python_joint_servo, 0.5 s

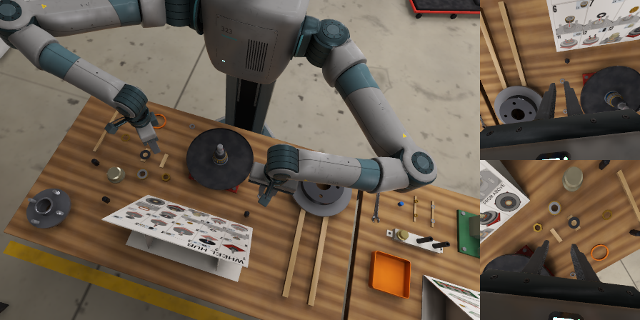R joints 105 51 -115 135 -93 74 -52, 433 -233 146, -1 1 -100, -70 -71 0, 52. L joints 85 45 -79 123 91 -98 78, 504 198 202, 0 0 -100, 0 -100 0, 20. Torso joints 784. Base. Camera 781 140 1044, -39 -6 -92, -29 96 6
right.servo_j([1.824, 0.883, -2.002, 2.361, -1.620, 1.289, -0.912])
right.gripper.move(0.052)
left.servo_j([1.483, 0.778, -1.387, 2.140, 1.581, -1.707, 1.360])
left.gripper.move(0.020)
torso.move(0.784)
base.move(0.000, 0.000, 0.000)

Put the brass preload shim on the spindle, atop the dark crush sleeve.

right.servo_j([1.796, 1.258, -2.121, 2.361, -1.765, 1.288, -1.250])
left.servo_j([1.483, 0.777, -1.388, 2.139, 1.580, -1.708, 1.359])
